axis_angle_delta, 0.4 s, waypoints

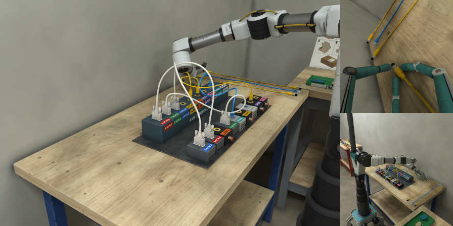R 746 -429 17, 20 -79 -57, -14 55 -82, 25, tips 0 -19 200, 16 9 200, -17 8 200. Base. Camera -16 906 532, 52 -75 -41, -82 -57 0

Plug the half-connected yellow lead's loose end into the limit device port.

position: 0.0 0.0 -0.3; gripper: 2.2; thumb: 0.0 0.0 0.0; index: -0.7 -0.3 -0.1; middle: 0.6 -0.1 0.0
base: 0.0 0.0 0.0
